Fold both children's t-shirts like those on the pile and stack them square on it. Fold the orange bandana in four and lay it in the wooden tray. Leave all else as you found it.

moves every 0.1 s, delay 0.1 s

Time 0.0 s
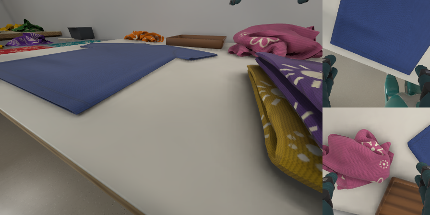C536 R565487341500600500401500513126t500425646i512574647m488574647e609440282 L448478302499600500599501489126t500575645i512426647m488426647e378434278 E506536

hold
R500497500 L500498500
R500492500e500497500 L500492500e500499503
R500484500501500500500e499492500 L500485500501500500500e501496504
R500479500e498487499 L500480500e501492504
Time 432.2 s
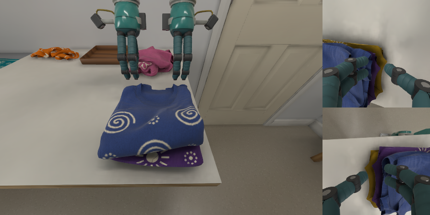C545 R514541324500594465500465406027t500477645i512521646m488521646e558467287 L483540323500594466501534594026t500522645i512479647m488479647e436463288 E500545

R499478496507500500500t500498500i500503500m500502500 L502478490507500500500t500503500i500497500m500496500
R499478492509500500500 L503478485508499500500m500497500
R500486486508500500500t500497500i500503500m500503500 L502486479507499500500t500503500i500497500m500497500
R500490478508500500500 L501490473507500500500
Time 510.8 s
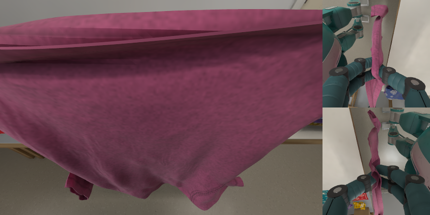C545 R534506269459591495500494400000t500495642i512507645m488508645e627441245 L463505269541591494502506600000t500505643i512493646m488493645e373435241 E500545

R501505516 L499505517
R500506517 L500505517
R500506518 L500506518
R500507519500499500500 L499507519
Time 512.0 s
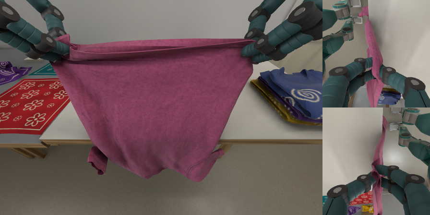C545 R535517296460591494501493400000t500495642i512507645m488508645e618450260 L463516296540591492503507600000t500505643i512493646m488493645e382443259 E500545

R500516525 L499517525500500501500
R500517525 L499517524500500501500
R501519524500500499500 L499519523
R501519524 L499519524501500502500
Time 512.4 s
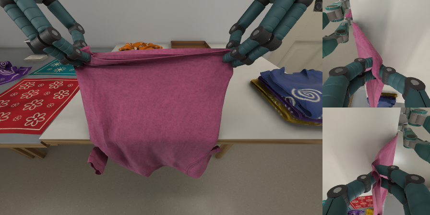C545 R535523306460592493501493400000t500495642i512507645m488508645e615453264 L464523306540591492504507600000t500505643i512493646m488493645e386446264 E500545

R500519524 L499518524
R500518524501500499500 L499518524
R500516523 L499517524500500501500
R500515523 L499515523
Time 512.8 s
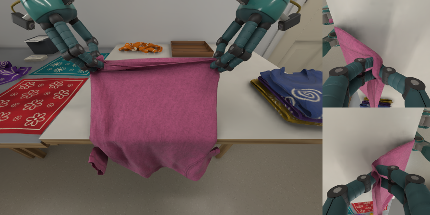C545 R535532317461592493501493400000t500495642i512507645m488508645e609459270 L464531317538592492504507600000t500505643i512493646m488493645e391452271 E500545

R501513523500501499500 L500513522501500501500
R501512522501501499500 L500512522
R500511521 L499511521502499502500
R500510521501500499500 L499510520
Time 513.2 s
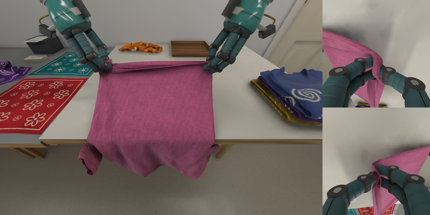C545 R536539328463593494500494400000t500495642i512507645m488508645e601465276 L464538328537592492504507600000t500505643i512493646m488493645e399459277 E500545

R500508520501500498500 L500508520
R500508519502500498500 L500508519501500501500
R500507517 L499508517
R500507516 L499507516501500501500
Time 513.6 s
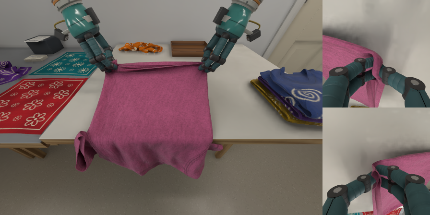C545 R536542336464593495500495400000t500495642i512507645m488508645e595468278 L464541335536593494503506600000t500505643i512493646m488493645e404463280 E500545

R500506516501501499500 L500505516502500502500
R500505516 L500505515
R501505515501500499500 L500505515
R500505512 L500505513
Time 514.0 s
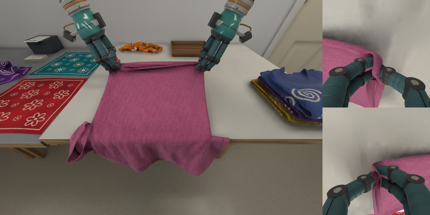C545 R535545343465594496500496400000t500495642i512507645m488508645e589471281 L464544342535594495503504600000t500505643i512493646m488493645e410466282 E500545

R500503507501500500500 L500503507
L499501502501499501500
hold
R500499500
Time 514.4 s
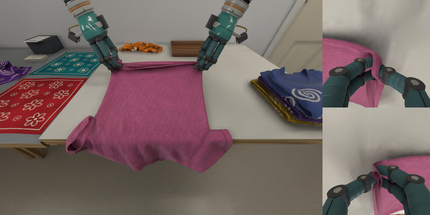C545 R536546346466594497500496400000t500495642i512507645m488508645e585473282 L464546346534594496503504600000t500505643i512493646m488493645e414468283 E500545

hold
hold
R500502500500500499500 L501502500
R499505500 L502504500500500501500
R498507500500500499500 L502507500500500502500
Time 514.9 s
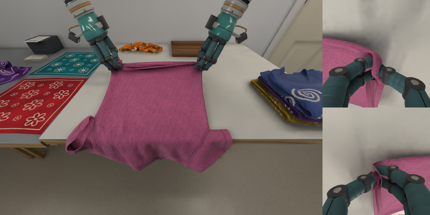C545 R535547346466594497500497400000t500495643i512507645m488508645e584473282 L465547346534594496502503600000t500505643i512493646m488493645e414469284 E500545

R498508500500500498500 L502508500500500502500
R498507501 L503507500500501502500
R498506500500500499500 L502506500
R499504500500500499500 L501503500500500501500
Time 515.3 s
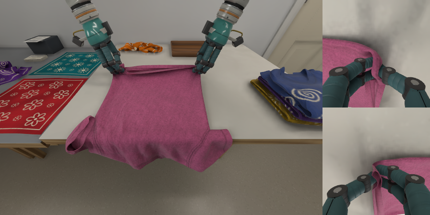C545 R535550347468595497500497400000t500495643i512507645m488508645e583474283 L466549346531595496503503600000t500505643i512494646m488493645e416470284 E500545

hold
hold
hold
hold
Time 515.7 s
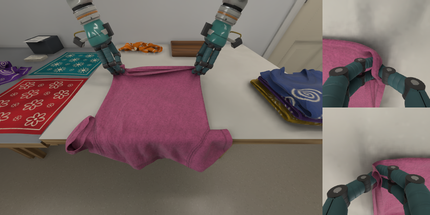C545 R534551346469595497500497400000t500495643i512507645m488508645e582475283 L466550346531595496502503600000t500505643i512494646m488493645e417470284 E500545

B505500500
B518500500
B534501500
B545501499
